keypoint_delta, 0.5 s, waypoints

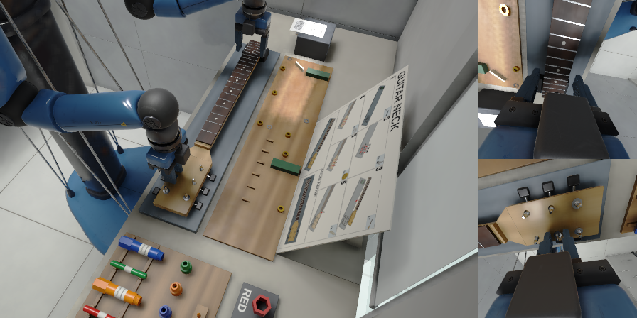R -134 683 434, 0 100 0, -35 0 -94, 23. L 60 661 887, 0 100 0, -94 0 34, 68. Base. Camera 742, 3 82 57, 100 -3 0

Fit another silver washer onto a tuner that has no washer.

R551476540 L500500500500500500500500500 B500500500
